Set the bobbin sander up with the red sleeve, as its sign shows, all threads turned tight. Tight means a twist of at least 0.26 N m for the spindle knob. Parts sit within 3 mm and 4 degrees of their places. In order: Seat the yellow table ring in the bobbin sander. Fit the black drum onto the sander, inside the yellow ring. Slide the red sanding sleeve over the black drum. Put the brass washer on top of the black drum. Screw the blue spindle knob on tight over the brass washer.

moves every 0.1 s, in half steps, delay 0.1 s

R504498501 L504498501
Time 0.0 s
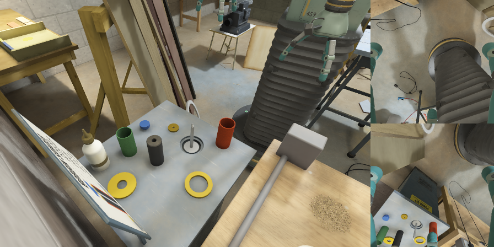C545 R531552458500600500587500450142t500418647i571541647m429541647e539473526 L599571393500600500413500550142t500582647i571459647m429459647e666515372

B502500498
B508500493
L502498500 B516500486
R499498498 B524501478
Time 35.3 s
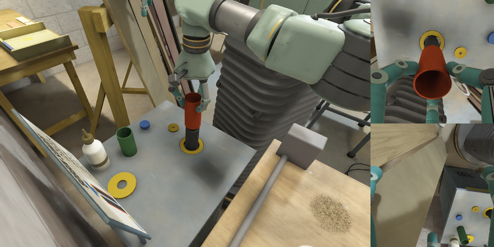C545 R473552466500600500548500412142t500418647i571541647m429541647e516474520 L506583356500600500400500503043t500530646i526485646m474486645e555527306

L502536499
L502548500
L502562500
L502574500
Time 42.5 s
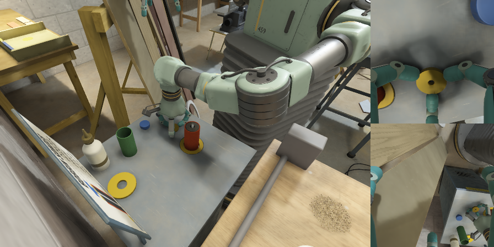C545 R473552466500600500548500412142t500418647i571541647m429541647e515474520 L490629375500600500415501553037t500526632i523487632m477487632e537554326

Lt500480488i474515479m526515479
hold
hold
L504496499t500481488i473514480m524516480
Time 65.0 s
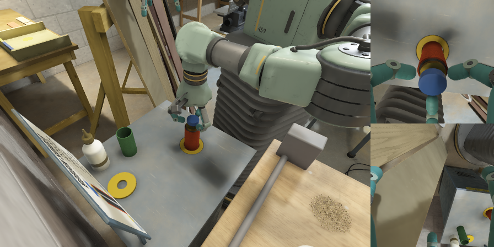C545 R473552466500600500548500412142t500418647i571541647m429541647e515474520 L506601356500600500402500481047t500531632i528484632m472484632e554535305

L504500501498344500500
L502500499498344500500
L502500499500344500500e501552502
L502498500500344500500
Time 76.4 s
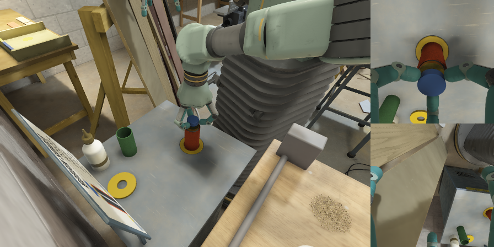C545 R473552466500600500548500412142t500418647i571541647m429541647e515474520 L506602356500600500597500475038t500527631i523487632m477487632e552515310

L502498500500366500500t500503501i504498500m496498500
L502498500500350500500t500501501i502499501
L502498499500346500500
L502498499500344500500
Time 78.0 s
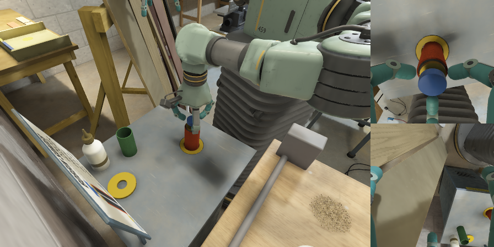C545 R473552466500600500548500412142t500418647i571541647m429541647e515473520 L506602356500600500403500522048t500531632i528484633m472484632e554532306

L504498499500344502500
L502498499500344500500
L504498499500344500500
L502498499500344500500
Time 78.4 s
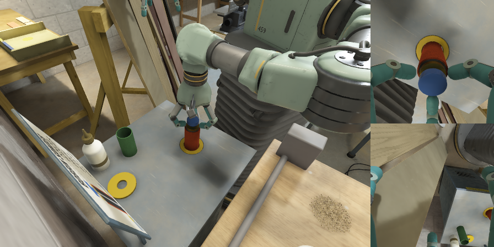C545 R473552466500600500548500412142t500418647i571541647m429541647e515473520 L506602356500600500418500443048t500531632i528484633m472484632e554538305

L502498499500344500500
L502498500500344500500
L502498500500344500500
L502498500500346500500t500494500i494503500m506503500
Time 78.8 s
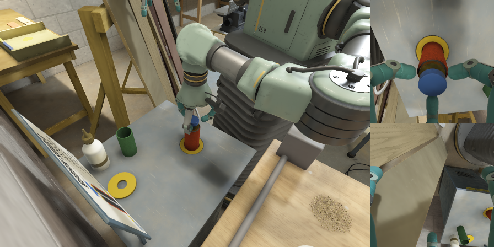C545 R473552466500600500548500412142t500418647i571541647m429541647e515473520 L506602356500600500488500401048t500531632i528484633m472484632e555545305

L502498499500346500500t500489500i490506500m510506500
L502498499500362500500t500494500i490506500m510505501
L502498499500404500500t500496500i495503500m504502500
L504498501500448500500t500497497i494503496m505503496
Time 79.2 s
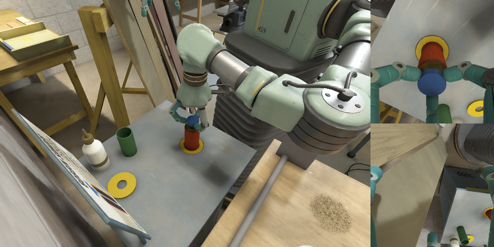C545 R473552466500600500548500412142t500418647i571541647m429541647e515473520 L506602356500600500562500422033t500525633i522488634m479488634e555551306

Lt500490494i486507490m513508490
Lt500485490i479511483m520512484
hold
Lt500486492i480511486m519511486
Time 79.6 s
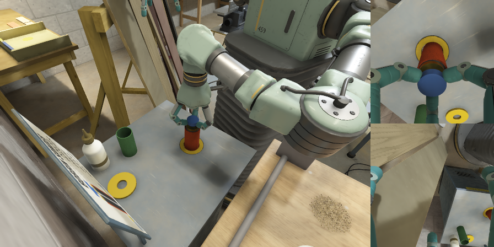C545 R473552466500600500548500412142t500418647i571541647m429541647e515473520 L506602356500600500573500432030t500523631i520488632m480488631e555552306

L502496500500518500500
L502496500500560500500
L502496500500604500500i481512486
L502496499500636502500
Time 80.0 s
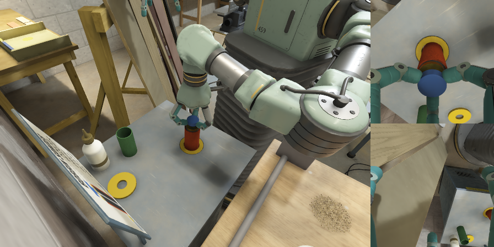C545 R473552466500600500548500412142t500418647i571541647m429541647e515473520 L506602356501600500562500421030t500523632i519488632m479489631e555550306

L502496499502650500500e497462497
L502496499502654500500
L502496500500654500500
L502496500500654500500
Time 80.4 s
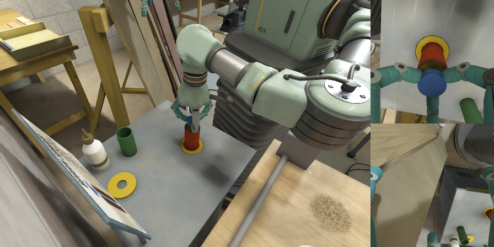C545 R473552466500600500548500412142t500418647i571541647m429541647e515474520 L506602356501600500488500401030t500523631i520488632m479489631e555543305

L504496501500654502500
L504496501502654500500
L504496501502656500500
L504496501500656500500
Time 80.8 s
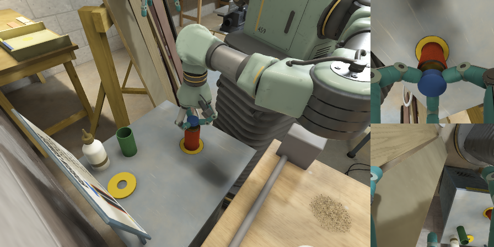C545 R473552466500600500548500412142t500418647i571541647m429541647e515474520 L506602356500600500419500441030t500523632i520488632m479489631e554537305

L504496501500656500500
L504494501500654500500
L504496501500654500500
L504496499500654500500
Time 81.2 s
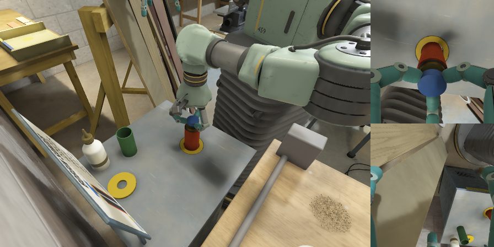C545 R473552466500600500548500412142t500418647i571541647m429541647e515474520 L506602356500600500402500520030t500523631i520489632m480489631e554531306

L504496499500656500500
L504496499500656500500
L504496499500656500500
L504496499500656500500
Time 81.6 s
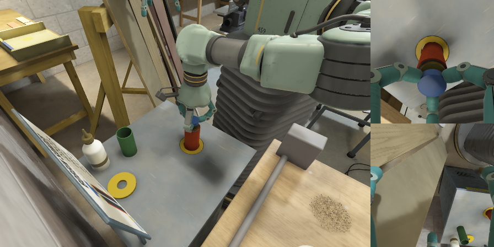C545 R473552466500600500548500412142t500418647i571541647m429541647e515474520 L506602356500600500449500586030t500523631i520488632m480489631e553525307

L504496499500654500500
L504494499500654500500
L504494499500654500500
L502496499500656500500
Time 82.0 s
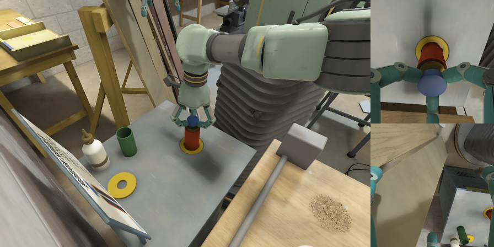C545 R473552466500600500548500412142t500418647i571541647m429541647e515474520 L506602356500600500529500596030t500523631i520488632m480489631e553521308

L502496499500656500500
L502496499500656500500
L502496499500656500500t500491496i488508493m513507493
L502496499500656502500t500499499i497502499m503501499
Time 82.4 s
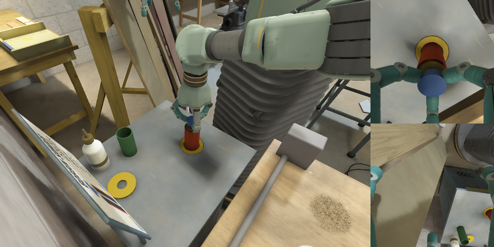C545 R473552466500600500548500412142t500418647i571541647m429541647e515474520 L506602356500600500590500543030t500523632i520488632m480489631e553517310

L502496499500638502500t500501500i501500500m499500500
L504496501500598500500t500502500i501499500m498499500
L504498501500538500500t500503499i502499499m498499499
L502498500500464500500t500506501i505497500m496497500
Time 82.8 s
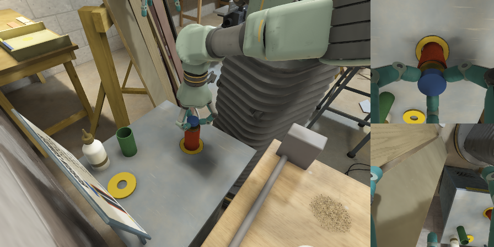C545 R473552466500600500548500412142t500418647i571541647m429541647e515474520 L506602356500600500597500476035t500525632i522487633m477488632e552515311

L502498499500404500500t500505500i506497500m495496500
L502498499500366500500i504498500
L502498499500350500500t500502500m498499500
L502498500500346500500
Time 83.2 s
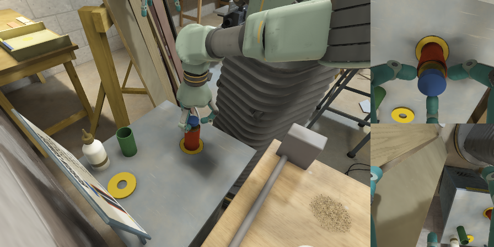C545 R473552466500600500548500412142t500418647i571541647m429541647e515474520 L506602356500600500598500521047t500531632i527484632m472484632e553517310

L502498499500344500500
L502498499500344500500
L502496499500344500500
L502496499500344500500
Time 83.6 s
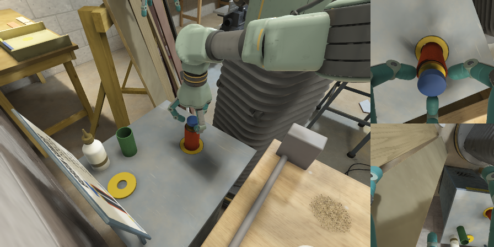C545 R473552466500600500548500412142t500418647i571541647m429541647e515474520 L506602356500600500550500586047t500532632i527484632m472484632e553521308

L504498501500344500500
L502498500500344500500
L504498501500344500500
L502498499498344500500
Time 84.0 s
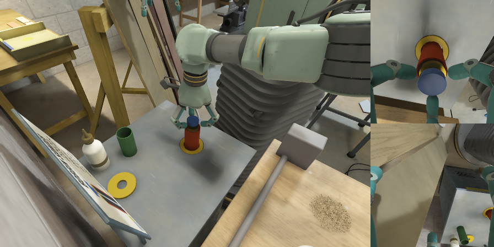C545 R473552466500600500548500412142t500418647i571541647m429541647e515474520 L506602356500600500470500595047t500532632i527484632m472484632e553525307

L502498499498344500500
L502498499500344500500
L502498499500344500500e504542493
L502498499500346500500
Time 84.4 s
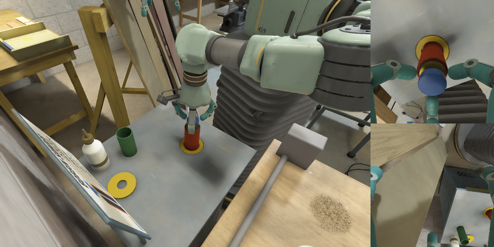C545 R473552466500600500548500412142t500418647i571541647m429541647e515474520 L506602356500600500409500541047t500532632i527484632m472484632e554530306

L504498501500346500500
L502498500498346500500
L502498500498344500500
L502498500500344500500
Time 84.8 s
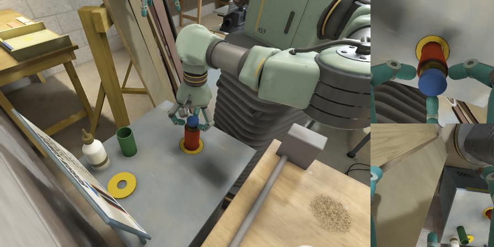C545 R473552466500600500548500412142t500418647i571541647m429541647e515474520 L506602356500600500408500461047t500532632i527484632m472484632e554536305

L502498500500344500500
L504498499500344500500
L502498499500344500500
L502498499500344500500
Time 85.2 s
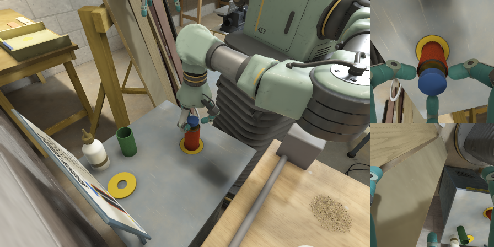C545 R473552466500600500548500412142t500418647i571541647m429541647e515474520 L506602356500600500467500406047t500532632i527484632m472484632e555543305

L502498499500344500500t500494500i495503500m506503500
L502498499500344500500t500489500i490506500m511506500
L502498500500362500500
L502498500500406500500t500496500i496502500m504502500
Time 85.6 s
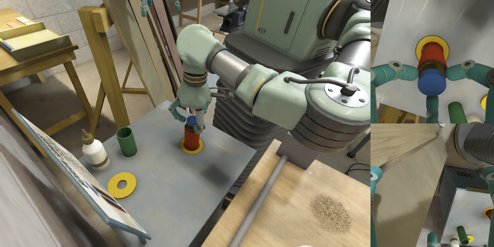C545 R473552466500600500548500412142t500418647i571541647m429541647e515474520 L506602356500600500548500412034t500524633i522488633m478487633e555549306

L504498501500450500500t500497497i494503496m505503496
Lt500491493i486507490m513508490
Lt500485490i479511484m520512484
hold
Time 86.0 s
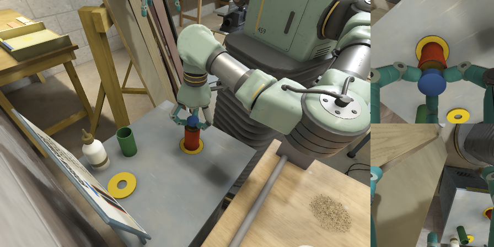C545 R473552466500600500548500412142t500418647i571541647m429541647e515474520 L506602356500600500573500431031t500523632i520488632m479488632e555551306

Lt500487492i481511486m519511486
Lm519511487
L502496500500502500500
L502496500500536500500
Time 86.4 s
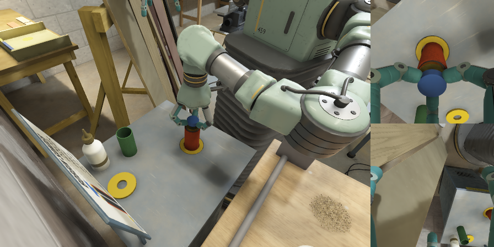C545 R473552466500600500548500412142t500418647i571541647m429541647e515474520 L506602356500600500573500431030t500523631i520489631m480489631e555551306

L502496500500582500500
L502496499500624502500
L502496499500646502500
L502496499500652502500
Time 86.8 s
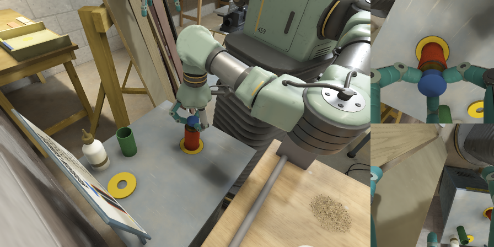C545 R473552466500600500548500412142t500418647i571541647m429541647e515474520 L506602356500600500529500404030t500523631i520488631m479489631e555547305

L502496500500654500500
L502496500500656500500
L502496500500656500500
L504496501500656500500
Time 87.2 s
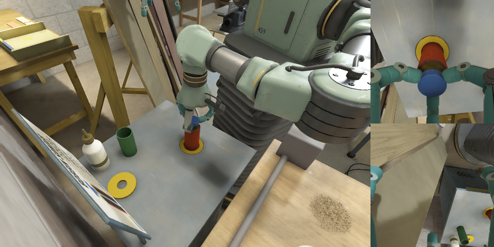C545 R473552466500600500548500412142t500418647i571541647m429541647e515474520 L506603356500600500449500414030t500523631i520489631m479489631e554540305

L504496501500656500500
L504496501500656500500
L504496501500656500500
L504496499500656500500
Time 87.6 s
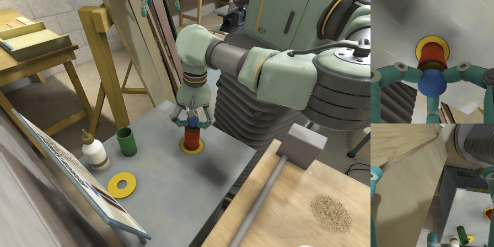C545 R473552466500600500548500412142t500418647i571541647m429541647e515474520 L506603356500600500402500480030t500523631i520489631m480489631e554533306

L504494499500656500500
L504494499500656500500
L504494501500656500500
L504494501500656500500
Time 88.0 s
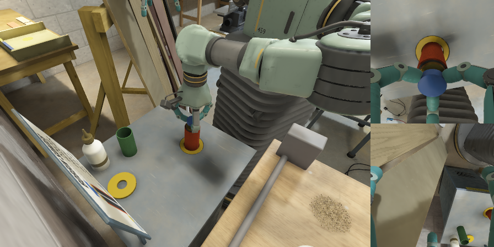C545 R473552466500600500548500412142t500418647i571541647m429541647e515474520 L506603356500600499419500559030t500523631i520489631m480489631e554528307

L504496501500656500500
L502496499500656500500
L504494499500656500500
L504494499500656500500
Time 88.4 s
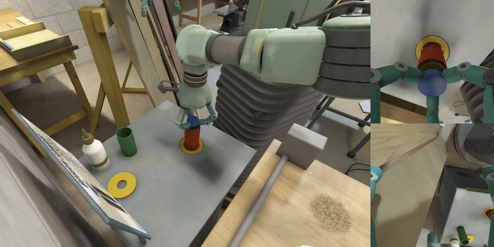C545 R473552466500600500548500412142t500418647i571541647m429541647e515474520 L506603356500600500490500599030t500523631i520489631m480489631e553523308

L504494499500656500500
L504494499500656500500
L504496499500656500500
L504496499500656500500
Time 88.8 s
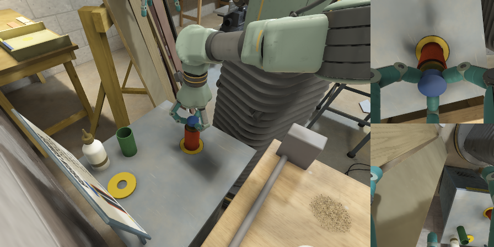C545 R473552466500600500548500412142t500418647i571541647m429541647e515474520 L506603356500600500567500574030t500523631i520488631m479489631e553519309

L502494499500656500500
L502494499500656500500i482512487m520509487
L502494499500652500500
L502496499500618500500
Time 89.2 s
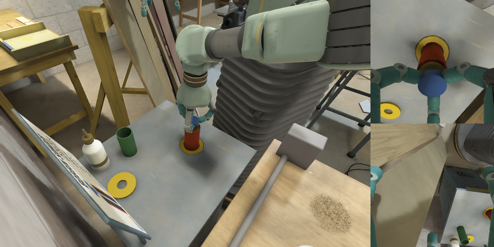C545 R473552466500600500548500412142t500418647i571541647m429541647e515474520 L506603356500600500600500502030t500523631i519487631m478491631e552516310

L502496499500574500500
L502498499500470500500i485514487m522506486
hold
Li486515487m524505486
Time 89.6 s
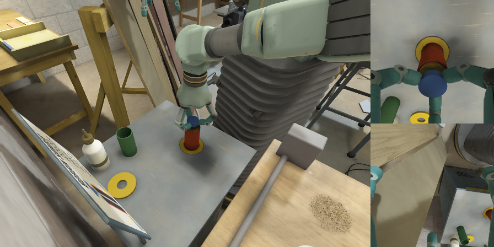C545 R473552466500600500548500412142t500418647i571541647m429541647e515474520 L506603356500600500599500489030t500523631i519488631m479490631e552515311

hold
Li482512487m520509487
Lt500492496i489507494m511506494
Lt500499500i498501500m501501500
